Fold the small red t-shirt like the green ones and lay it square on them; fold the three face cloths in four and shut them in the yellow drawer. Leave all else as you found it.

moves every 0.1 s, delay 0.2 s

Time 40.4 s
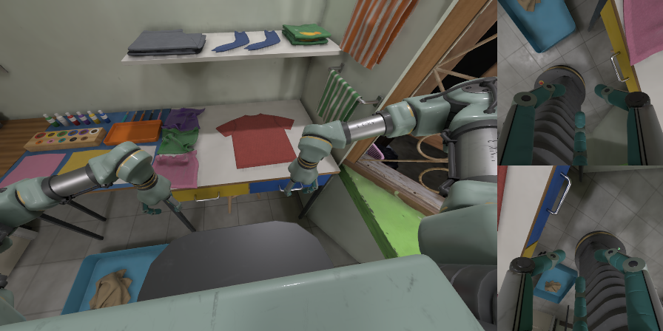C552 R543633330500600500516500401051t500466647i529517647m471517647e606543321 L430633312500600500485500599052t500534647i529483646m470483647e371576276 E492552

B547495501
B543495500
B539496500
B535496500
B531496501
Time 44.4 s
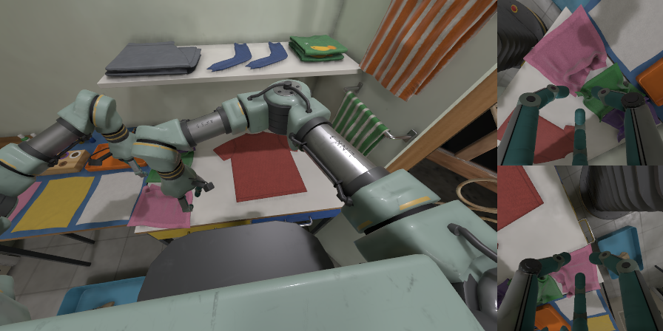C552 R453619310500600500427500431033t500475647i521512647m478512647e520550329 L405619341500600500401500512039t500528646i524486646m476486646e373569279 E492552

hold
hold
hold
R502499500
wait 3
L501499499
R501502499e498502499 L501503499e502505502
R501509499e498508499 L501509499e502512502
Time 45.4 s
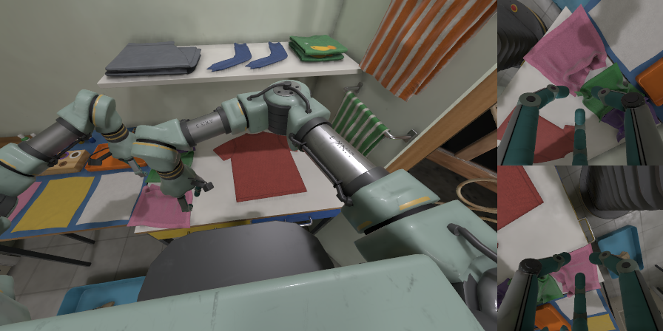C552 R453619311500600500427500431033t500475647i521512647m478512647e520550329 L405619341500600500401500512039t500528646i524486646m476486646e373569279 E492552

R501518499e498517499 L501517499e502520502
R502525499e499526500 L501525499e502526501
R501526499e499527500 L501526499e502526501
R501522499e499524500 L501522499e501523501
R501521499e499524499 L501520499e501522502
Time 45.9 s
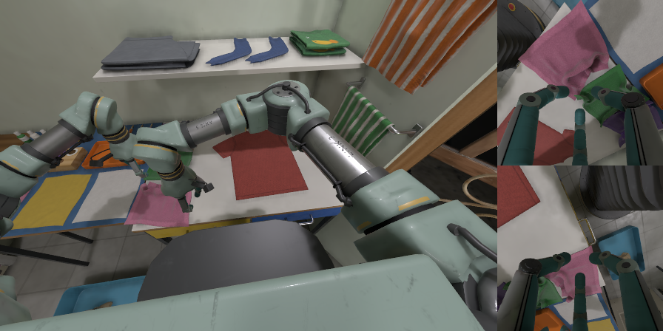C552 R453620311500600500427500431033t500475647i521512647m478512647e520549329 L405620341500600500401500512039t500528646i524486646m476486646e373569279 E492552

R502521499e499524500 L501521499e501523502
R502522499e499525500 L501522499e501524502
R501523499e499525500 L501522499e501525502
R501524499e498527499 L501524499e501527502
R501524499e499527499 L502524499e502527502
